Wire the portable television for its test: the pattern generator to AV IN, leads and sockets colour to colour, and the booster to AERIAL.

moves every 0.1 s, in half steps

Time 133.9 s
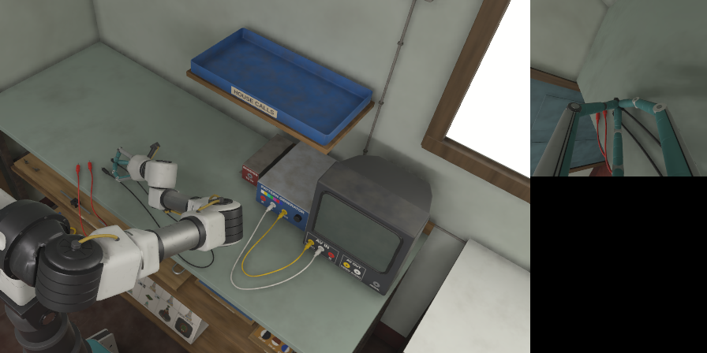C548 R403810537437551559537586465001t500493699i506503698m493503698e494735426

Rt500502499i495498499m504499499
Rt500503499
Rt500502501i498499501m502500501
Ri497499501
Rt500503501m503499501
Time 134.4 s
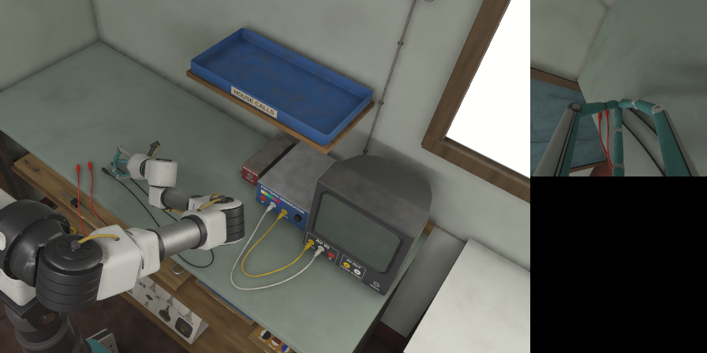C548 R403809537437551559537586465000t500494700i505503700m494503700e495734426

Rt500501500i498499499m501500500
R499500498t500505498i493495497m507497497
Rt500506498i492495497m507496497
hold
hold
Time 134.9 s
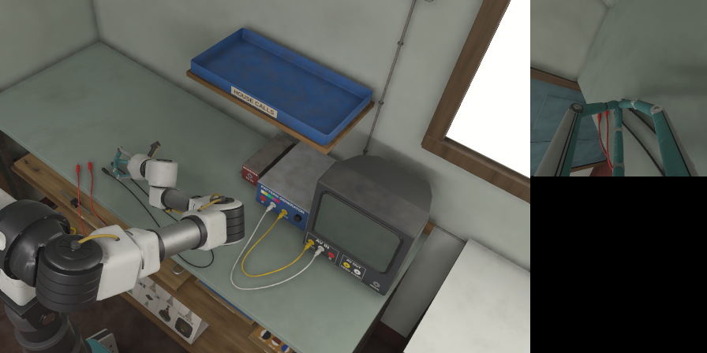C548 R404809537437551559537586465000t500495700i504503700m494503699e495734425

R500498496495500496500t500503498i494496497m505497498
R503498494494500492500t500497499i501500498m499501499
R506496490490500490500t500490500i508504499m493504500
R510498488488500486500t500489500i510506500m491506500
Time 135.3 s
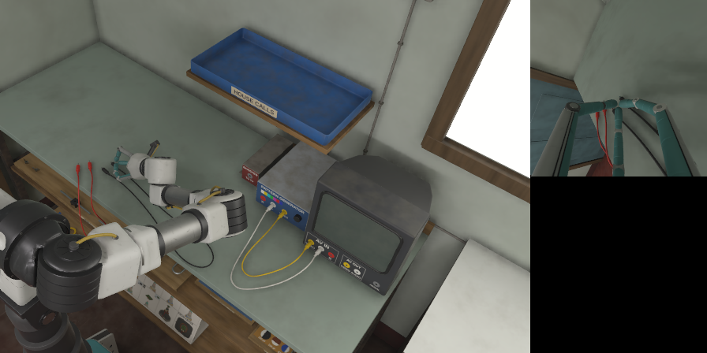C548 R405809536439556556541583462009t500488699i509505699m490505699e495729428

R510496490488500486500
R509498491490500490500t500497500
R505498493494500492500
hold
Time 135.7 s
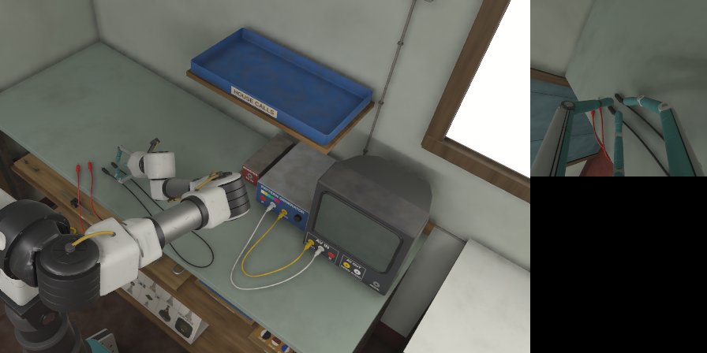C548 R407809534443563553546578457022t500482699i515509700m485509699e496720432

hold
hold
hold
R487504509500502500500
R476510519500504500500
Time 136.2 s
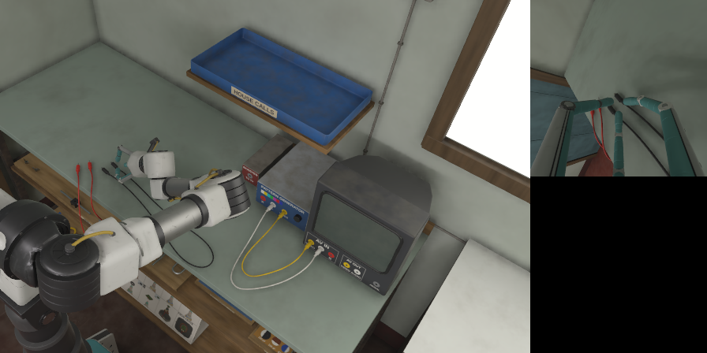C548 R407809534443563553546578457022t500482699i515509700m485509699e495719433

R465520528500506500500
R461524530500506500500
R469526523
R481526515
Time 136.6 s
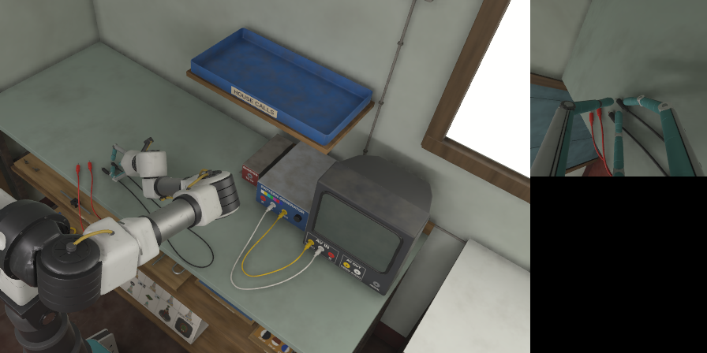C548 R401814539445563555544578455022t500482699i515509700m485509699e489724436

R492524506
R496520502
R500512500
hold
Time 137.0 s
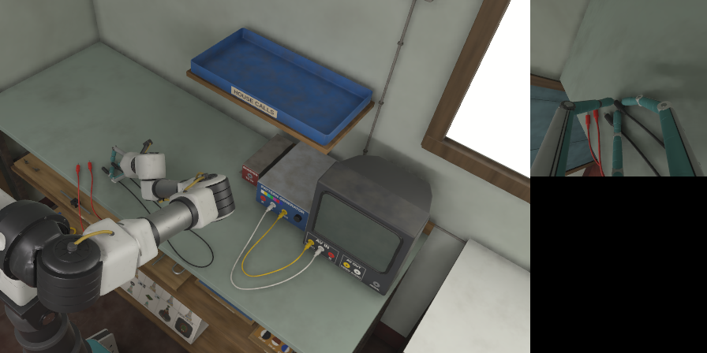C548 R400817540445563555544578456019t500482699i514505699m485505698e487727436

R497508499i502504501m500504501
Rt500502500i499503501m502503501
Rt500505500i497502501m504502501
Rm503502501
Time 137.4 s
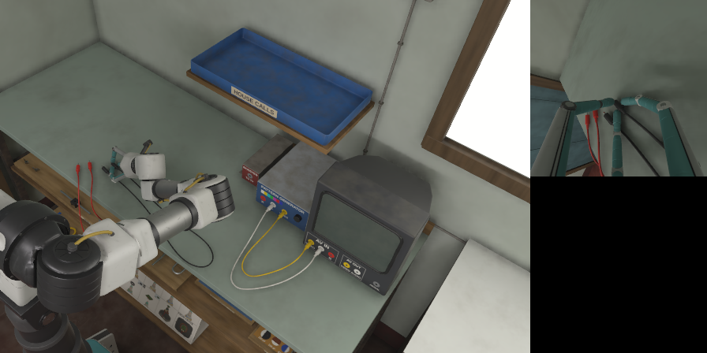C548 R400817540445563555544578456015t500485699i513504698m487504699e487727436

Rt500504499i495500499m505501499
R497504499t500505498i493499498m507499498
R497498499t500505498i491498498m509499498
R497490499t500505499
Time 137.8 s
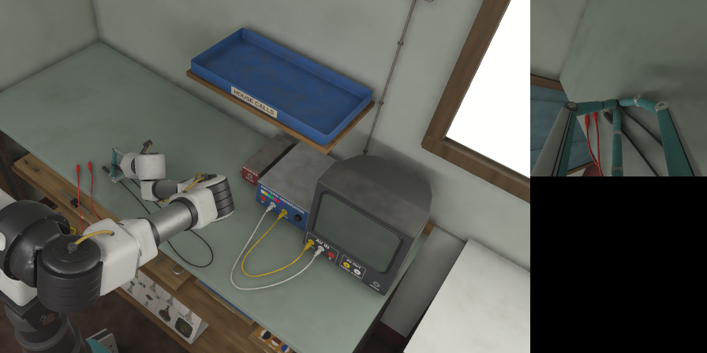C548 R400817540445563555544578455009t500489698i510503698m489503698e487727436

R499482498m508499498
R499472498i491498497m509498497
R500462496t500503499
R501454497
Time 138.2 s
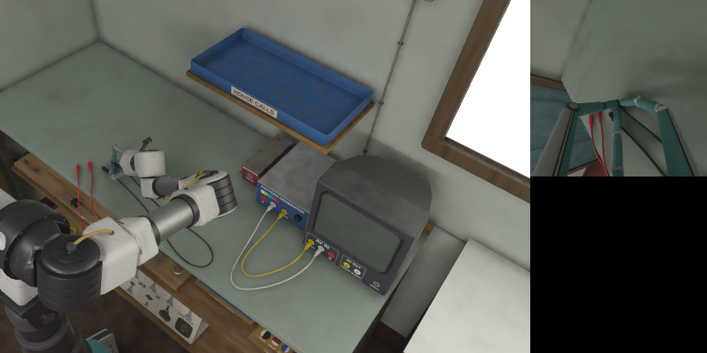C548 R400813540445563555544578455007t500492698i510503699m489504699e488723437

R502454495
R501460497i491497497
R498474496
hold
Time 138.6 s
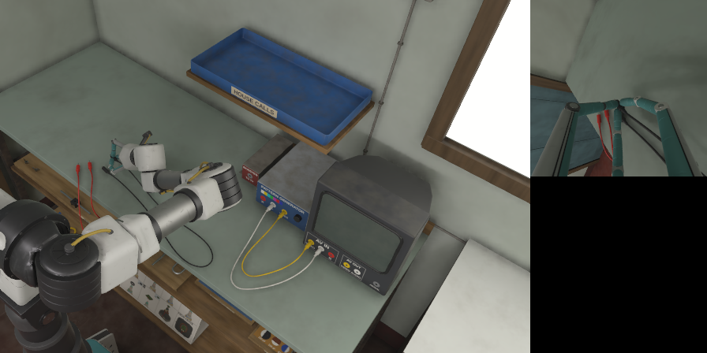C548 R401806540445563555544578455007t500492698i510503699m489504699e491717437

hold
hold
R510498497500508500500
R522498495500516500500
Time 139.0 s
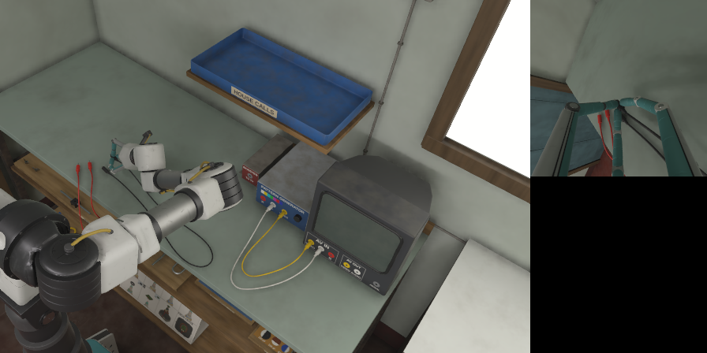C548 R402806539446563556543578454007t500492698i510503699m489504699e491717437

R538496491500526500500
R549496490503532501500e535550447
R560496489503538501500e537562437
R568496487503544501500e534566432
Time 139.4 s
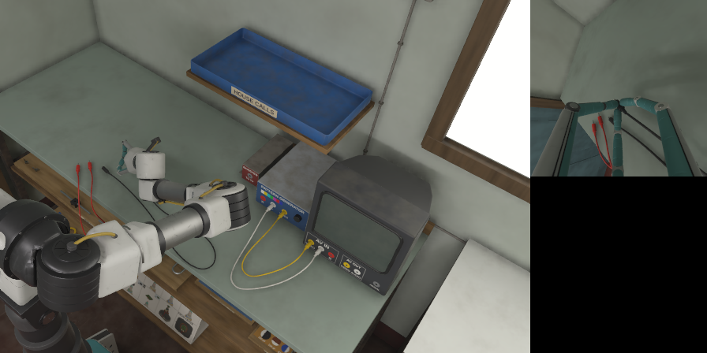C548 R412806538458562566533578447007t500492698i510503699m489504699e497724429

R570494488503546501500e526560439
R569496486503546501500e518556445
R567498485504546500500e512552450
R566498483504546500500
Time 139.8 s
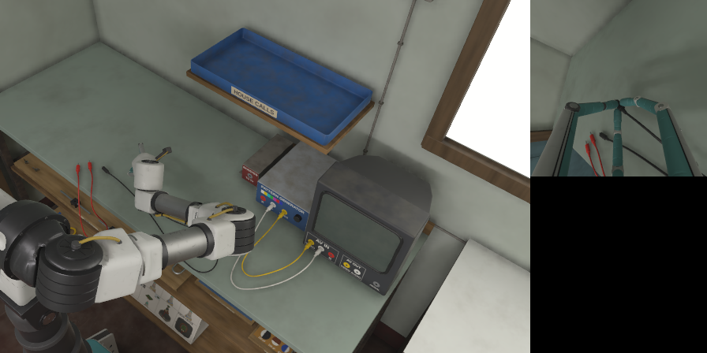C548 R426805537478561576517579442007t500492698i510503699m489504699e501734419

R564498480504546500500
R561498474503546501500
R561500470502548499500
R556500465502548499500
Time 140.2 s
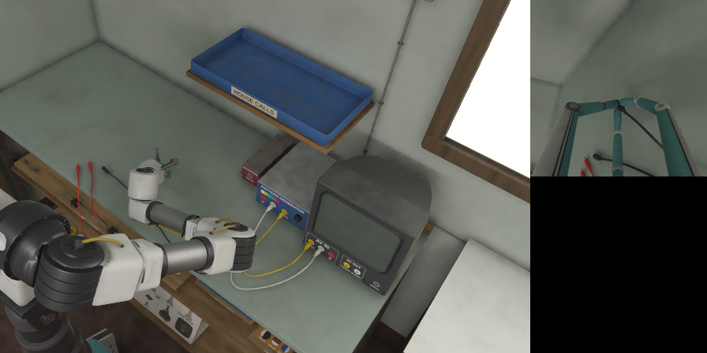C548 R439805532501560580499580440007t500492698i510503699m489504699e501741412

R556502461502548499500
R554504457500546500500
R555504455500546500500
R553504456499546498500
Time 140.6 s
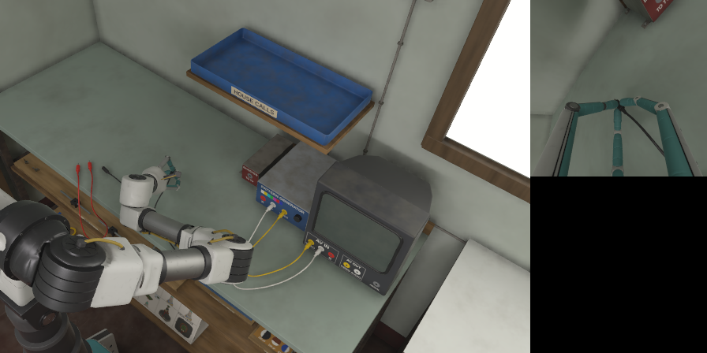C548 R451806525523560577482580443007t500492698i510503699m489504699e500747408

R553506454499546498500
R553504456501546497500
R554504453502546499500
R555504455500548500500
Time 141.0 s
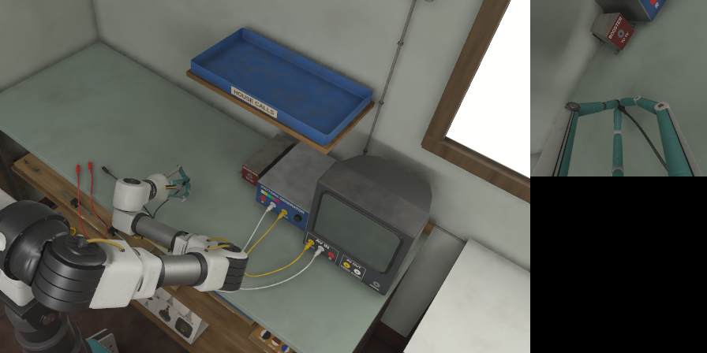C548 R463807516544559568467581450007t500492698i510503699m489504699e497752406

R561504454500546500500
R567508451499542498500
R579510449499532498500
R579512449499520498500
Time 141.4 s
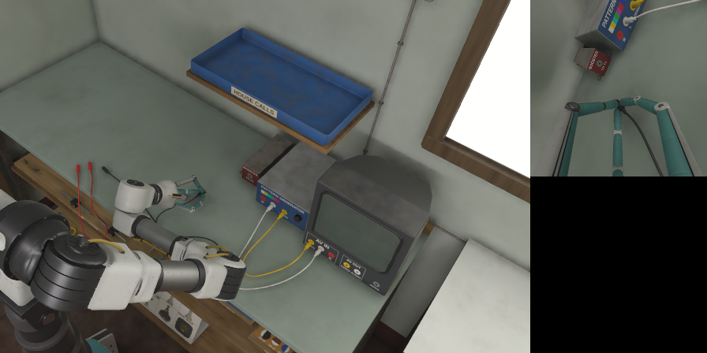C548 R477809506558560555457580459007t500492698i510503699m489504699e495756402

R558506465
R527502483
hold
hold
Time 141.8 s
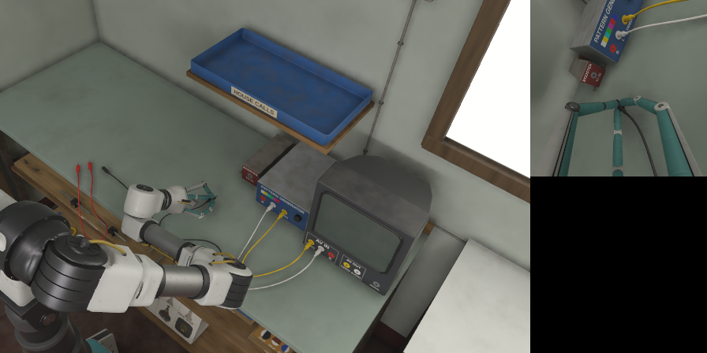C548 R483810503560559554456580460007t500492698i510503699m489504699e499755397

hold
R527504483500492500500e531480468
R559510471500484500500e556464434
R585516468500476500500e573448411
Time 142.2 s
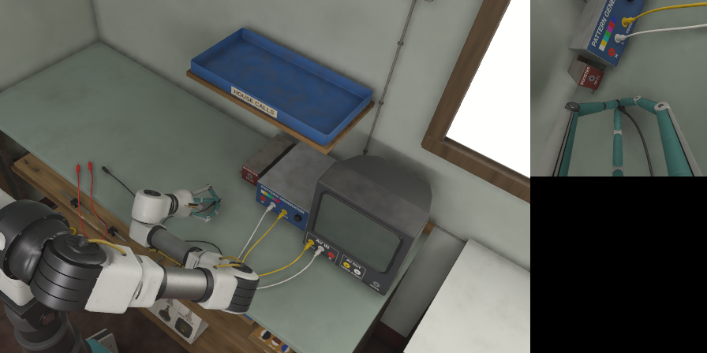C548 R489811500557559557458580458007t500492698i510503699m489504699e503753393

R585516482500470500500
R572516512500468500500
R555512539500468500500
R537508562500470500500
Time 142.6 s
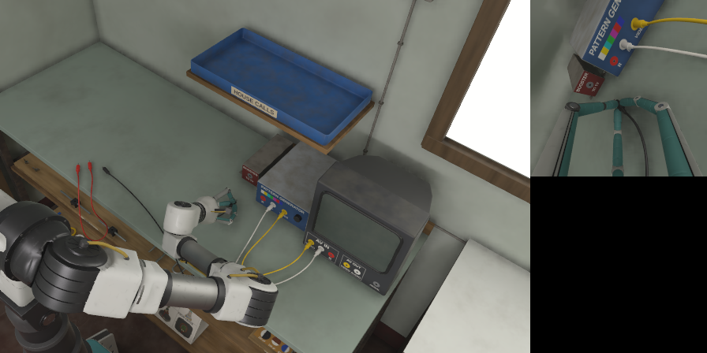C548 R501814504545559567467580450007t500492698i510503699m489504699e512744382

R527508567500472500500
R520506568500474500500
R517506561500478500500
R512504548500486500500i490498497
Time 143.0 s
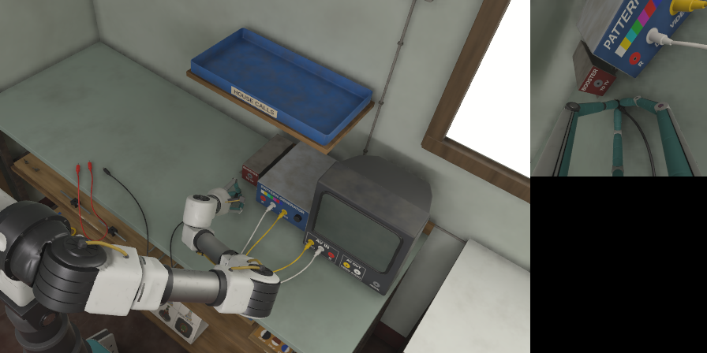C548 R504816516535559573475580446007t500492698i510503699m489504699e513741385

R507506530500492500500t500501500i493498498m507498498
R504502516i498499499m502499499
Rt500499500i501500500m499500500
Rt500499500m499501500
